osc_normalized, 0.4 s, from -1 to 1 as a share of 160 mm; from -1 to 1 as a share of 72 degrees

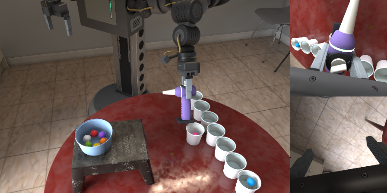R 455 41 298, 0 0 -100, 0 100 0, 110. L 454 668 193, 35 28 -89, -71 -54 -45, 39. Camera 1097 882 734, -65 -40 -64, -52 85 0

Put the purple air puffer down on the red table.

[0.002, -0.004, 0.000, 0.000, 0.000, -0.001, -1.00, 0.172, -0.578, -0.151, -0.093, 0.116, 0.033, 0.64]
